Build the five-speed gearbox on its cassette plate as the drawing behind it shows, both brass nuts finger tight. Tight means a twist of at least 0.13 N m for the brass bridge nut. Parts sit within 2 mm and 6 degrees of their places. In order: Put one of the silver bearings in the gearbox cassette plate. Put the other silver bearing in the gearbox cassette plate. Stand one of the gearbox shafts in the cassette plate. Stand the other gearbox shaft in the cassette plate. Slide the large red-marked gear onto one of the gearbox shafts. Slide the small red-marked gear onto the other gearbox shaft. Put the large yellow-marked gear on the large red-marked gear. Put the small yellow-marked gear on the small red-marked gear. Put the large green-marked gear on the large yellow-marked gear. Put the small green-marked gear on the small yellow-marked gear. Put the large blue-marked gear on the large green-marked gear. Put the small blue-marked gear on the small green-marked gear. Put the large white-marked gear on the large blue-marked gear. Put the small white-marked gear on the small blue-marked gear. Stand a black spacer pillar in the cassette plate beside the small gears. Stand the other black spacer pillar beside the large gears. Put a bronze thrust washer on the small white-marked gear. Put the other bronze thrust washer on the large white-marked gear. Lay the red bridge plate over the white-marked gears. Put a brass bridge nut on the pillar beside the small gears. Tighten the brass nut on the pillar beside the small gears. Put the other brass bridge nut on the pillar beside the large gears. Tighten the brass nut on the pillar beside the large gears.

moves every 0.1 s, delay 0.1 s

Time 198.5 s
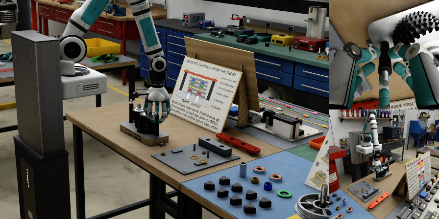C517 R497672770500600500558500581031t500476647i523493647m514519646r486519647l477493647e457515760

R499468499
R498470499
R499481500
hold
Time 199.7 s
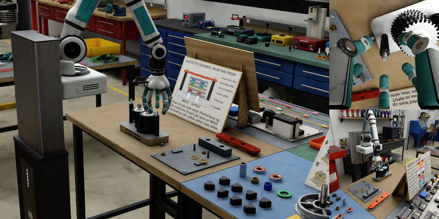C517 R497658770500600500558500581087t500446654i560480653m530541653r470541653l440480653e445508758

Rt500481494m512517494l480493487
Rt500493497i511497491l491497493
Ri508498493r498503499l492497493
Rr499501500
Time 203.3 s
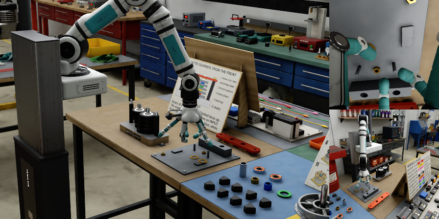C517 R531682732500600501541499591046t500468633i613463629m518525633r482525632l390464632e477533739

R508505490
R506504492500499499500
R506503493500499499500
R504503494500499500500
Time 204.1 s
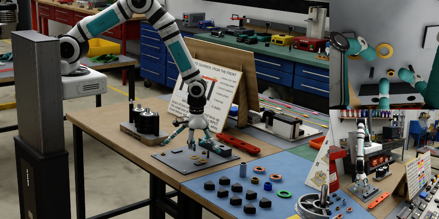C517 R538686725500600500538500593047t500468633i613463629m518525633r481525632l390464631e481539735

R500499499500499500500
R499499500
hold
hold
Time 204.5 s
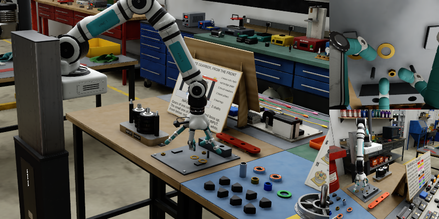C517 R538686725499600500537500593047t500468633i613463629m518525633r481525632l390464631e481539735

hold
hold
hold
R498499500
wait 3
R498507501
R498515501
R498521500
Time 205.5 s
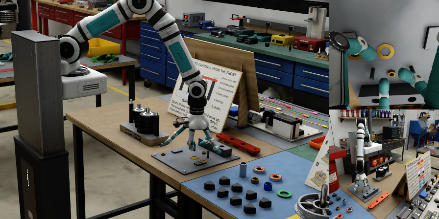C517 R538688725500600500537500593047t500468633i613463629m518525633r481525632l390464631e482540735

R499523499
R499520500
R498513500
R498506500
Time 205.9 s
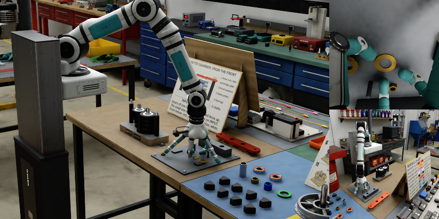C517 R538697725499600500537500593047t500468633i613463629m518525633r481525632l390464631e486547734

hold
hold
Rt500503500m498498500r502498500l498499498
Rt500504500m497496500r503497500
hold
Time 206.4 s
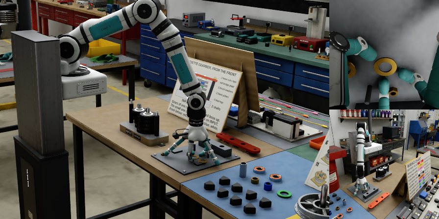C517 R537699725500600500537500593045t500469632i613463629m518525632r482525632l390464632e487548734

Rm497496500r502497500
Rt500504501m497496501r502497501
Rt500505501r502497501
Rm497496500r502496500
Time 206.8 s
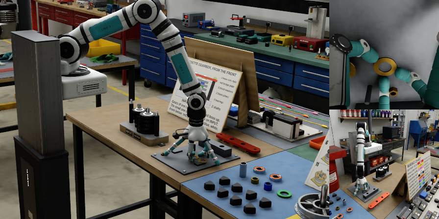C517 R537699725500600500537500593035t500473632i613463629m515520632r485521632l389464631e487548734

Rt500504500m497496500r503496500
Rt500500499m500499500r500499500
Rt500502498i498501502m499498498r501498498l499500499
Rt500503497i494502505m498497497r502498497l502501502
Rr502498498l505502504
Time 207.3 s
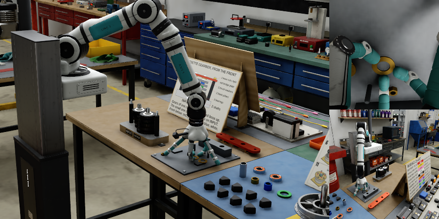C517 R537699725500600500537500593031t500476633i613463629m513518633r486519633l390464631e487548734

Ri494502505l505502504
Ri494502505l505501504
Ri494502505l506502504
hold
Ri494502505l504501503
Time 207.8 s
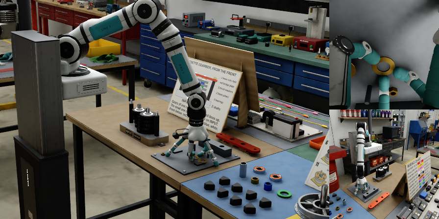C517 R537699725499600500537500593031t500476632i607466635m513518632r486519632l396466637e487548734

R499499500l506502504
R499496500
R499490500i496501503l505501503
R498482501l505502504
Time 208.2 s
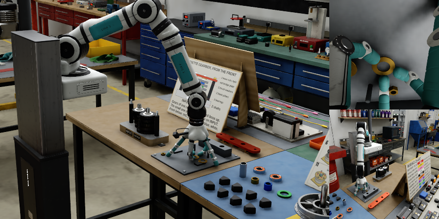C517 R537698725499600500537500593031t500476632i603467638m513518632r486519632l398467638e487548734

R498471501t500503499m498498499l505501503
R499458500i502499499l502501501
R497451502l498499499
R495451505500499500500t500503498m498497498l500500499
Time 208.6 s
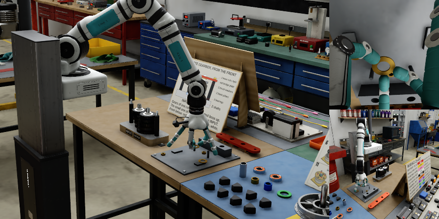C517 R537683725500600500537500593031t500476633i601467639m513518633r486519632l403469641e481539735

R488457513500497500500i500500499
R479466524500495500500i498501501l501500500
R471476534500494500500i496501502l503501502
R467485539500493501500i494502504
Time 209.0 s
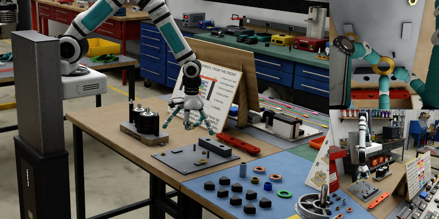C517 R531667733501600500532500595031t500476633i601467639m513518633r486519632l403468641e470525740

R466490540501492501500
R465493540501491500500i495502503
R465493541500491500500
R465493541500492501500
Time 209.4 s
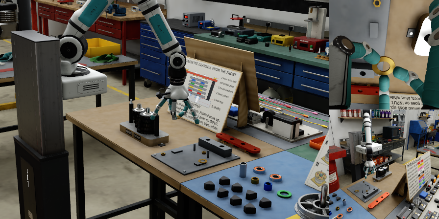C517 R516663751500600500520500598031t500476633i595469643m513518633r486519632l406469643e460516749

R465493541501492501500
R466494540501492500500
R466494540501492500500
R465493540501491501500
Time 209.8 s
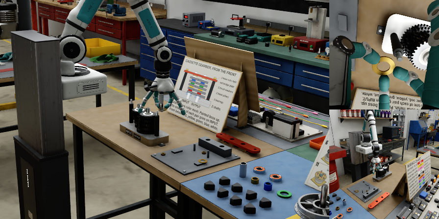C517 R501660769500600499507501600031t500476633i594470643m513518633r486519632l406469643e450511757

R465493540501491501500
R466493540501492500500
R467494539501492500500
R469494536501493501500
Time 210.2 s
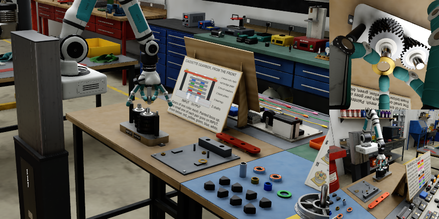C517 R486657787501600500495500600031t500476633i594470643m513518633r486519632l406469643e440507763

R476495529500494501500
R485496519501496501500
R492498510501498501500
R496499504
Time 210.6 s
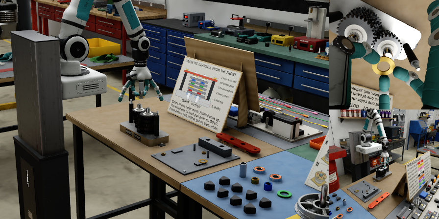C517 R477655799500600500487500599031t500476633i594470643m513518633r486519632l406469643e434506767

R498499502
R499499500501500500500
hold
hold
